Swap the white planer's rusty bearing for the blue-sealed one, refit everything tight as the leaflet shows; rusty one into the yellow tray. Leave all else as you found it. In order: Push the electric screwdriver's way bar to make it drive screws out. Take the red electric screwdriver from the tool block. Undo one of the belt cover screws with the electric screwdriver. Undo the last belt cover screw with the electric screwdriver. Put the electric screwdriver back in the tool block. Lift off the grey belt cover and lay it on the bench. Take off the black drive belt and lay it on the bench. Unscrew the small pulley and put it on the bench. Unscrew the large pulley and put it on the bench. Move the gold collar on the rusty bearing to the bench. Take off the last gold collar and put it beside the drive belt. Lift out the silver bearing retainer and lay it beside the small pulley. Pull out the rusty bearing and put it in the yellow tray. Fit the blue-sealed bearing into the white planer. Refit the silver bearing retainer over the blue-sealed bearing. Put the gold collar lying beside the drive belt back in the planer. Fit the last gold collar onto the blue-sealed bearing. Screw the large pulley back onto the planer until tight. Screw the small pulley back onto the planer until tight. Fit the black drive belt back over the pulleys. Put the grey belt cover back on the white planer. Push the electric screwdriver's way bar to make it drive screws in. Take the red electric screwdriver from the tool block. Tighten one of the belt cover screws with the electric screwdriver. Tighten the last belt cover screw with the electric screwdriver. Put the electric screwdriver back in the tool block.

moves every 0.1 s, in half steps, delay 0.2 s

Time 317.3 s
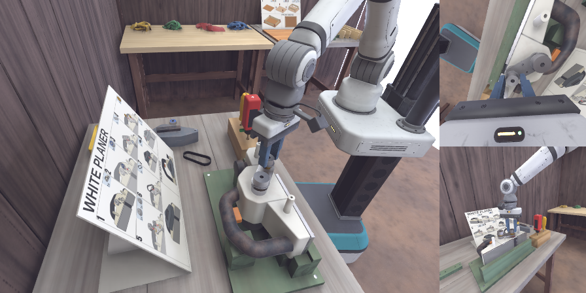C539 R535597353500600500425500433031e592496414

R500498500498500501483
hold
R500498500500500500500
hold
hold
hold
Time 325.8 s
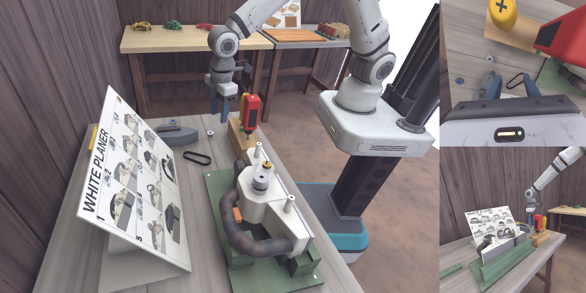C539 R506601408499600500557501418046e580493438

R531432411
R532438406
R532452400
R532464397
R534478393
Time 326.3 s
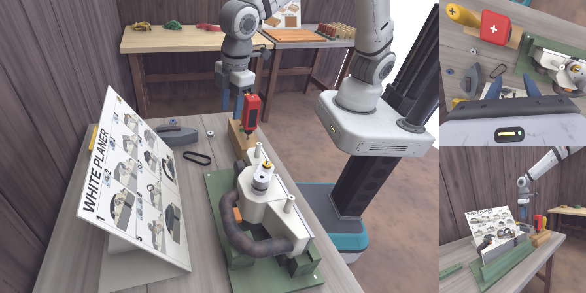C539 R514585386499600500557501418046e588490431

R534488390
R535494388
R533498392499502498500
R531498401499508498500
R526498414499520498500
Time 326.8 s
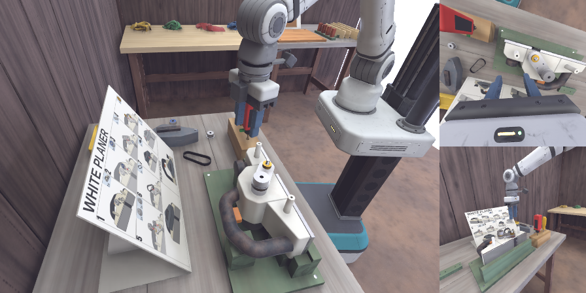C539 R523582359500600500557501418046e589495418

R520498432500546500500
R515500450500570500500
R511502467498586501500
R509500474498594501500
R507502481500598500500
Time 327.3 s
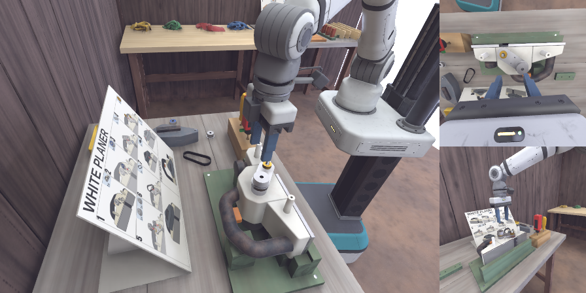C539 R527582343500600500517500401046e589501409

R505502485499598498500
R504502489499598498500
R503500492500598500500
R503502495500598500500
R503504495500596500500
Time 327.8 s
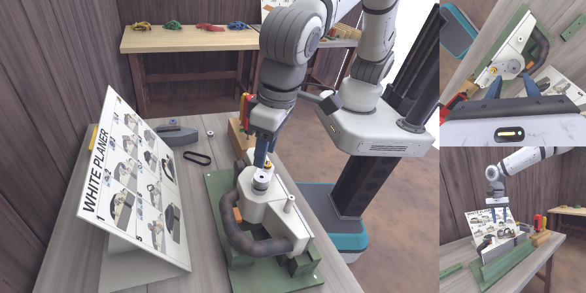C539 R529582339500600500431500428046e589503407

R502502496500596500500
R502502496500598500500
R500502497500598500500
R502502499500592500500
R500502500500578500500
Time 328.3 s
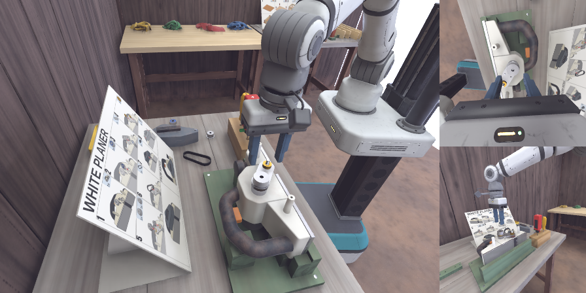C539 R529583338500600500400500495046e589503406

R500502500500564500500
R500500500500544500500
R501500502500528500500
hold
R500500500500504500500
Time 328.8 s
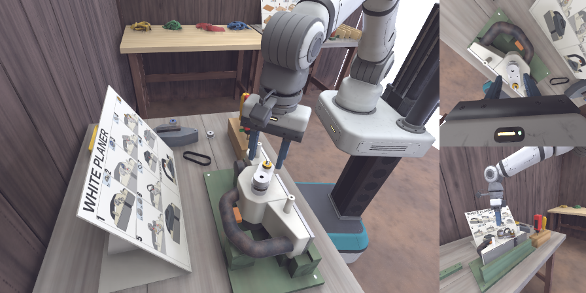C539 R529583338500600500410500543046e589503406

hold
hold
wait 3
R500520500
R500542500
R500560500
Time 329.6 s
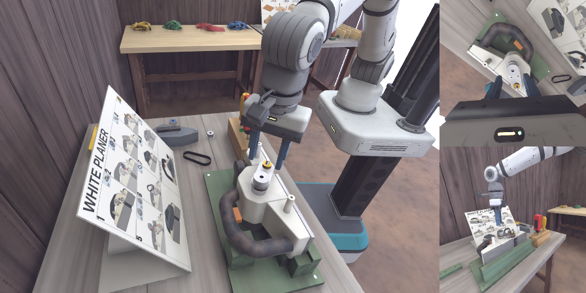C539 R529584338500600500411500545046e589503406

R500560500
R500546500
R502530499
R500512500
R500504500
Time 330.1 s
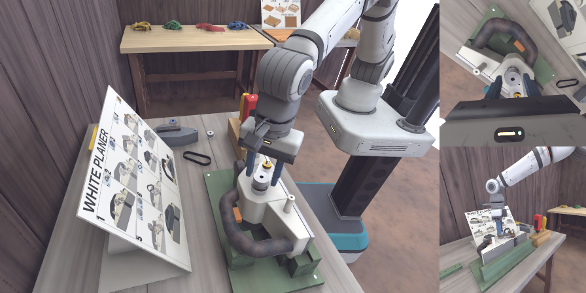C539 R529597338500600500411500545046e587507404

hold
R500500500500500500460
R500498500500500500460
R500498500500500500460
hold
R500500500500500500463
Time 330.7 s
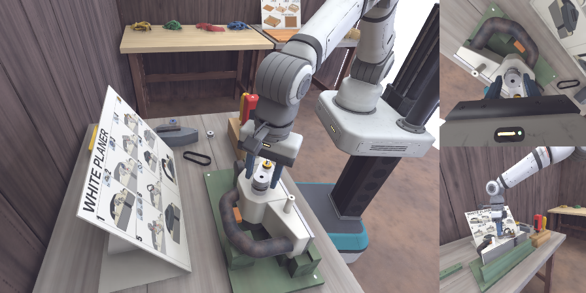C539 R529597338500600500411500545037e587507404

hold
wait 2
R500500500500454500500
R500500500500408500500
R500500500500380500500
R500500500500378500500
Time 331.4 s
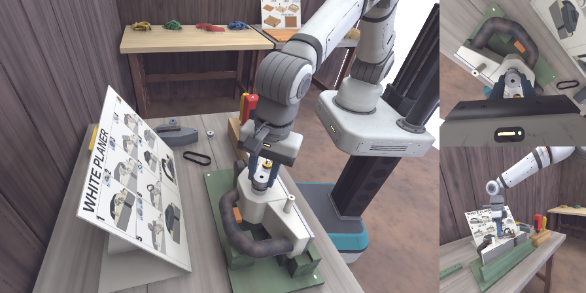C539 R529597338500600500404500527033e587507404

R500500500500378500500
R500500500500380500500
R500500500500380500500
R500500500498378501500
R500500500498378501500
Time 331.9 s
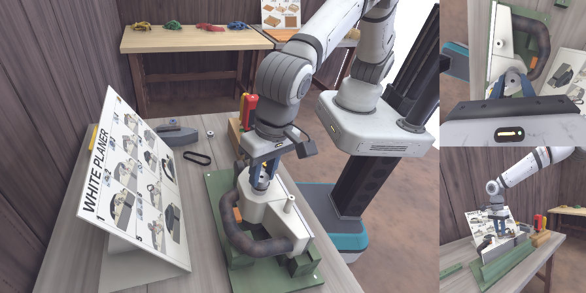C539 R529597338500600500428500431033e587507404

R500500500500380500500
R500500500500380500500
R500500500500380500500
R500500500500378500500
R500500500500378500500
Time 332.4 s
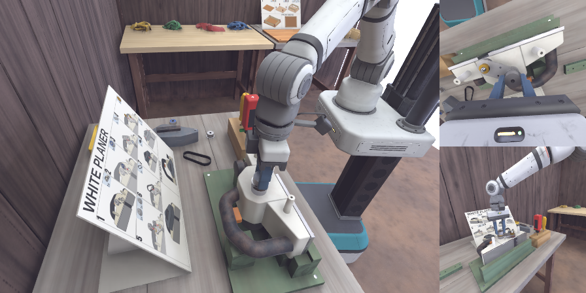C539 R529597338500600500523500403033e587507404

R500500500500380500500
R500502500500380500500
R500502500500380500500
R502502499500378500500
R502502499500378500500
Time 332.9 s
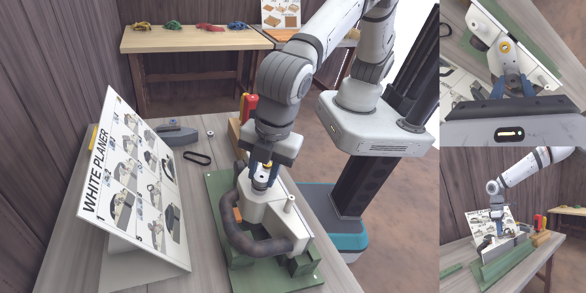C539 R529597338500600500596500471033e587507404

R502502499500380500500
R502502499500380500500
R502502499500380500500
R502502499500378500500
R502502499500378500500
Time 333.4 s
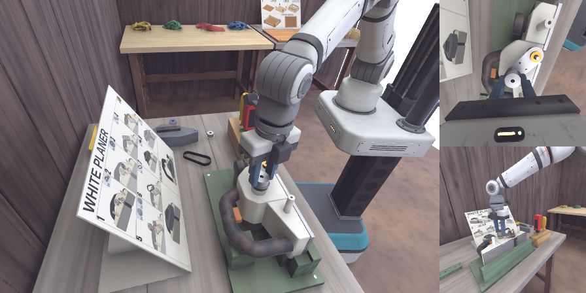C539 R529597338500600500574500567033e587507404

R502502499500378500500
R502502499500380500500
R502502499500380500500
R502502499500388500510
R502502499500426500508
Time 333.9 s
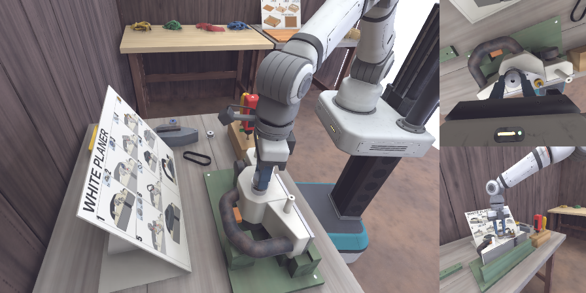C539 R529597338500600500479500598033e587507404

R500502500500468500500
hold
R501498502500508500500
R500498500500546500500
R500500500500590500500
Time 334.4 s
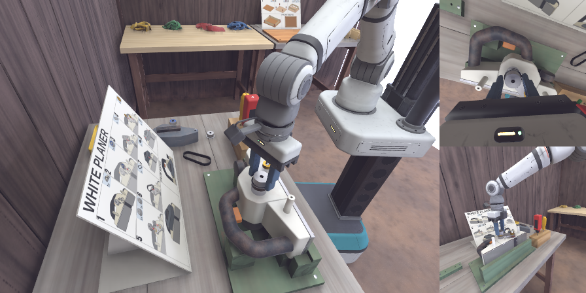C539 R529597338500600500441500581041e587507404

R500500500500616500500
R500500500500620500500
R500498500500620500500
R500500500500622500500
R500500500500622500500
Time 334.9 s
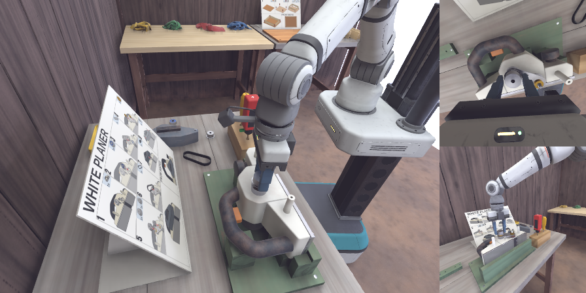C539 R529597338500600500516500599041e587507404

R501500502500620500500
R501500502500620500500
R500500500500622500500
R500500500499622498500
R500498500499620498500
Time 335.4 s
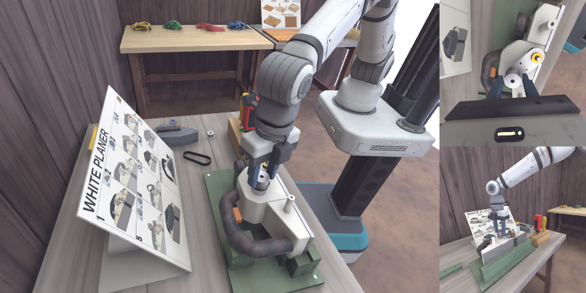C539 R529597338499600500593501535041e587507404

R500498500500620500500
R500498500502620499500
R502500499502622499500
R500500500500622500500
R500500500500620500500
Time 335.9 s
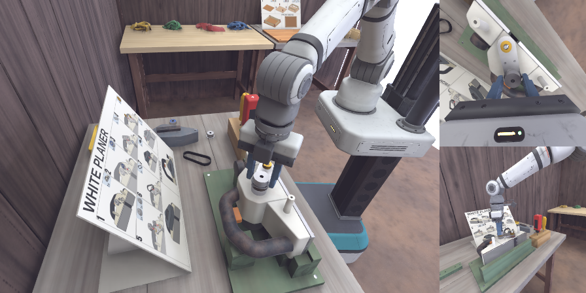C539 R529597338500600500578500437041e587507404

R500500500500620500500
R500500500500622500500
R500500500500622500500
R501500502500620500500
R501498502500612500500
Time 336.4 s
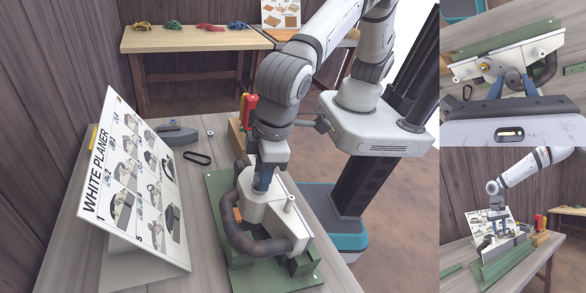C539 R529597338500600500485500401041e587507404

R500498500500574500500
R500496500500532500500
R500498500
hold
R500500500500500500483
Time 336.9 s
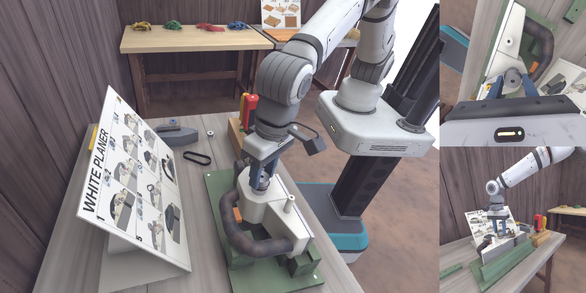C539 R529597338500600500428500430041e587507404

hold
hold
hold
hold
hold
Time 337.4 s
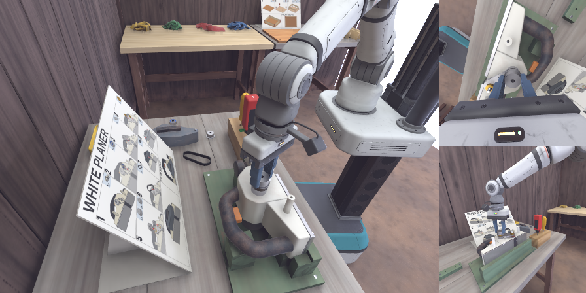C539 R529597338500600500428500430034e587507404

R500500500498454501500
R500500500498406501500
R500500500500380500500
R500500500500380500500
R500500500500380500500
R500500500500378500500
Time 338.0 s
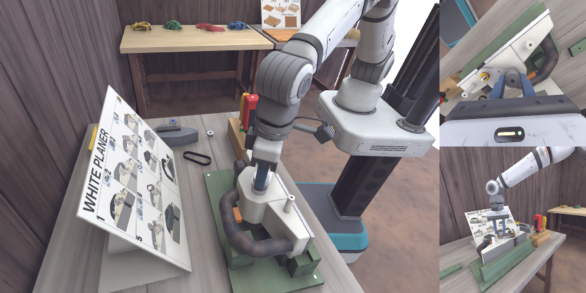C539 R529597338500600500491500400034e587507404

R500500500500378500500
R500500500500378500500
R500500500500380500500
R500500500500380500500
R500500500500380500500
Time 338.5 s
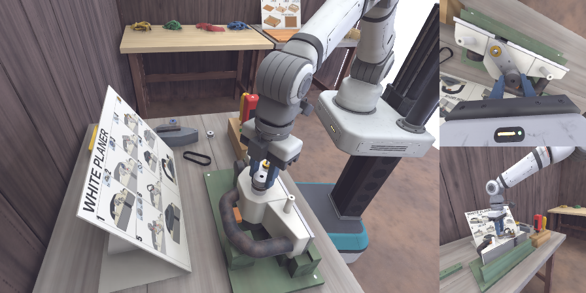C539 R529597338500600500582500442034e587507404

R500500500500378500500
R500500500500378500500
R500500500500378500500
R500500500500380500500
R500500500500380500500
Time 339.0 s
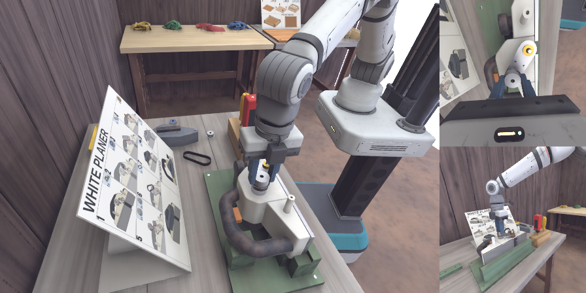C539 R529597338500600500591500541034e587507404

R500500500500378500500
R500500500500378500500
R500500500500378500500
R500500500500380500500
R500500500500380500500
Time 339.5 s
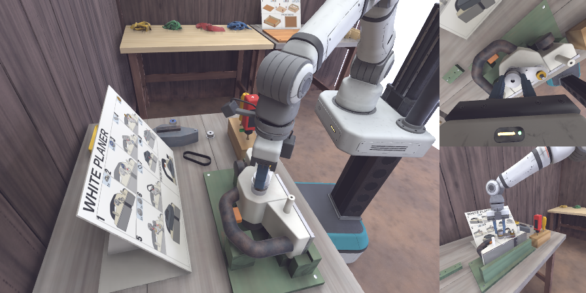C539 R529597338500600500500500600034e587507404

R500500500500386500510
R500500500500424500507
hold
hold
R502500499500508500500
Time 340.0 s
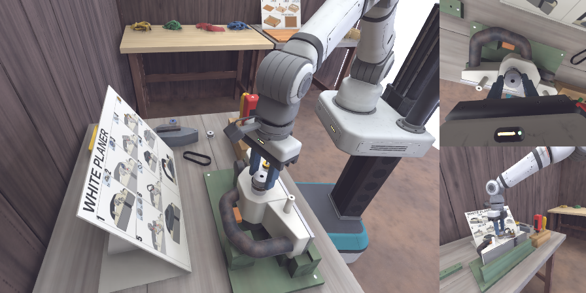C539 R529597338500600500440500580041e587507404

R502500499500546500500
R500500500500590500500
R500500500500616500500
R500500500500620500500
R500500500500620500500
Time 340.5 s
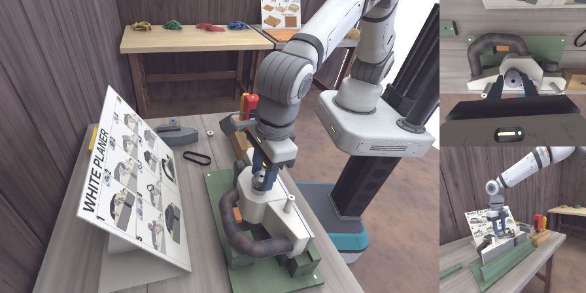C539 R529597338500600500486500599041e587507404

R501498502500620500500
R501498502500622500500
R500500500500622500500
R500500500500622500500
R500500500500620500500
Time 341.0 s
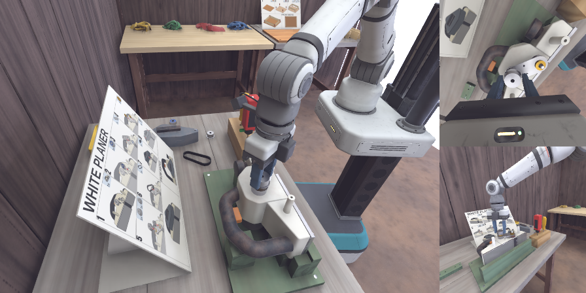C539 R529597338500600500578500562041e587507404

R500498500499620498500
R500500500499620498500
R500500500502622499500
R501500502502622499500
R500500500500620500500
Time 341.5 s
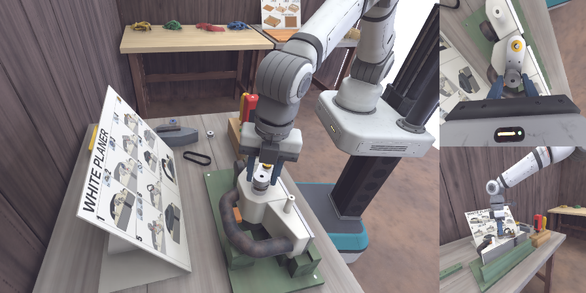C539 R529597338500600500593500464041e587507404

R500500500500620500500
R500498500500620500500
R502500499500622500500
R500500500500622500500
R501500502500622500500
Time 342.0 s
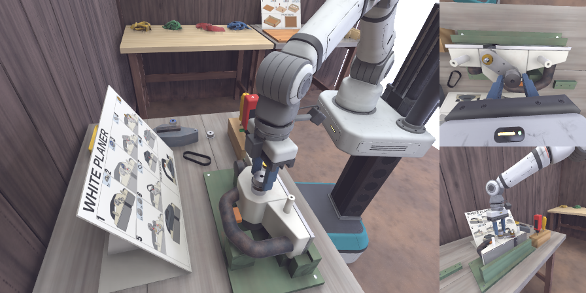C539 R529597338500600500516500401041e587507404

R500498500500620500500
R500498500500612500500
R500498500500574500500
R500500500500532500500
R500498500
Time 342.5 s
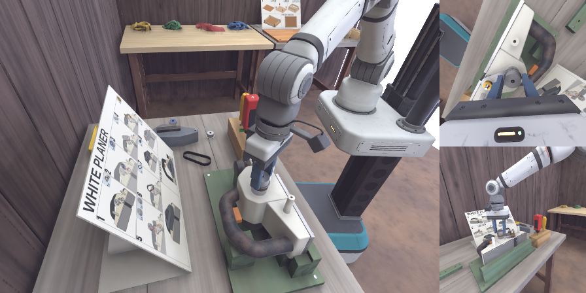C539 R529597338500600500430500428041e587507404

hold
R500498500500500500483
hold
hold
R500500500
hold
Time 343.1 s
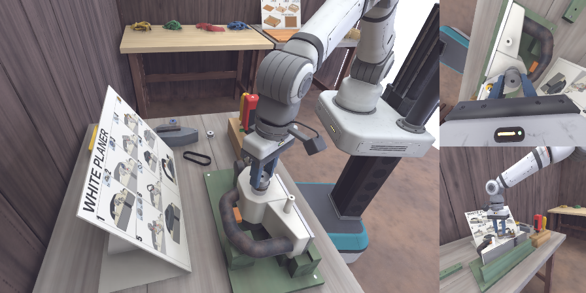C539 R529597338500600500428500430033e587507404

hold
R500500500500454500500
R500500500500406500500
R500500500500380500500
R500500500500380500500
R500500500500380500500
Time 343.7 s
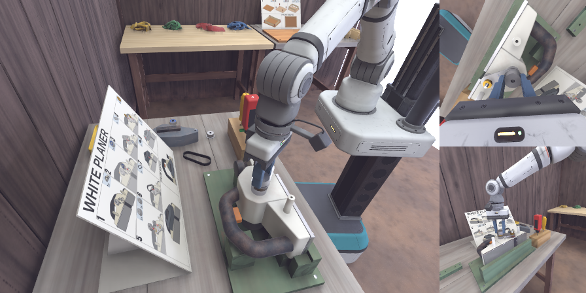C539 R529597338500600500471500404033e587507404

R500500500499378498500
R500500500499378498500
R500500500500378500500
R500500500498380501500
R500500500500380500500
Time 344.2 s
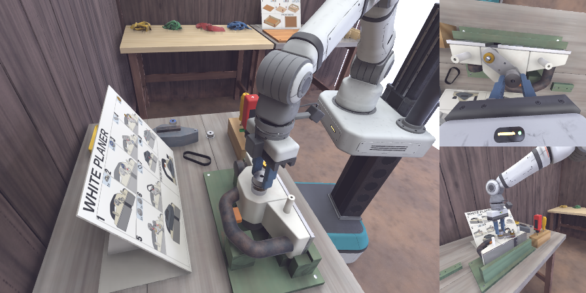C539 R529597338500600500568500427033e587507404

R500500500500380500500
R502500499500378500500
R502500499500378500500
R502502499500378500500
R502502499500380500500
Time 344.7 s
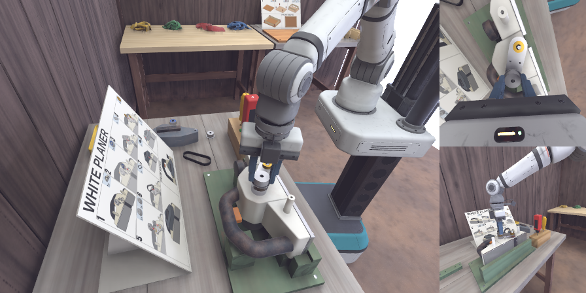C539 R529597338500600500599500511033e587507404

R502502499500380500500
R502502499500378500500
R502502499500378500500
R502502499500378500500
R502502499500380500500
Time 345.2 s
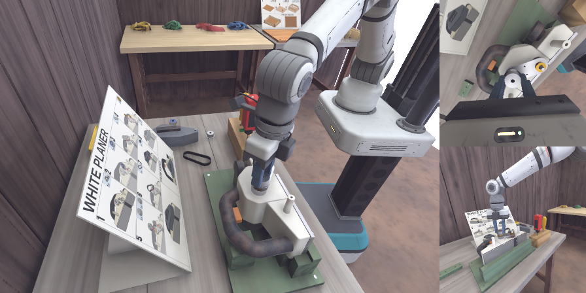C539 R529597338500600500540500592033e587507404

R502502499500380500500
R502502499500386500510
R502502499500424500508
R502502499500468500500
hold
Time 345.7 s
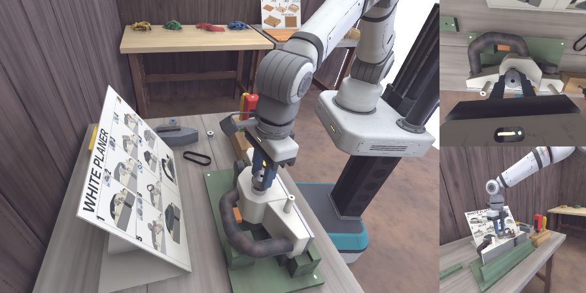C539 R529597338500600500445500583037e587507404

R500498503500508500500
R500498503500546500500
R500500500500590500500
R500500500500616500500
R500500500500620500500
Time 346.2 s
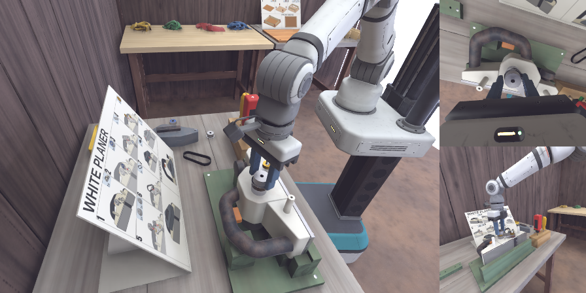C539 R529597338500600500456500590041e587507404

R500498500500620500500
R500500500500622500500
R500500500500622500500
R500500500500622500500
R500498500500620500500
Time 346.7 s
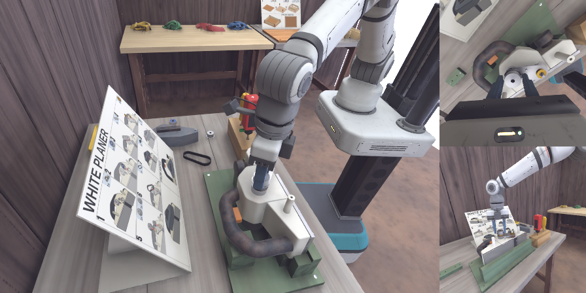C539 R529597338500600500555500583041e587507404

R502500499500620500500
R501500502500620500500
R501500502499622498500
R500498500499622498500
R500500500502620499500
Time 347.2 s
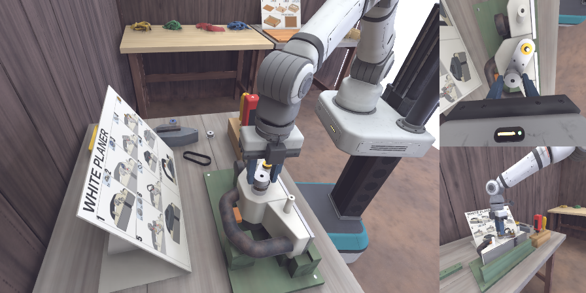C539 R529597338499600500599501484041e587506404

R500500500502620499500
R500500500500620500500
R500498500500622500500
R500500500500622500500
R500500500500622500500
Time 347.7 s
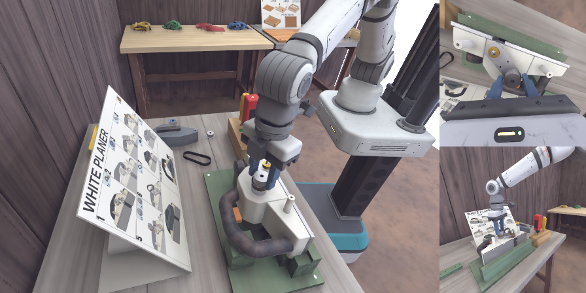C539 R529597338500600500546500411041e587507404

R500500500500620500500
R500498500500620500500
R500500500500614500500
R500498500500574500500
R501498502500532500500
